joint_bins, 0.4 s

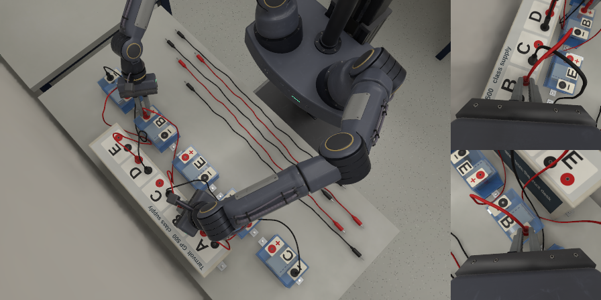R joints 35 45 32 90 -22 36 -56, 568 -234 79, 29 41 -87, 82 -57 1, 11. L joints 8 64 28 48 -18 62 -66, 682 89 134, 15 -48 -86, -96 -27 -1, 11. Torso joints 514. Base. Camera 690 268 1131, -20 -21 -96, -73 68 0

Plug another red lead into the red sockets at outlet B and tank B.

131 125 133 129 131 130 126 49 129 125 131 127 131 132 126 49 128 128 128 128
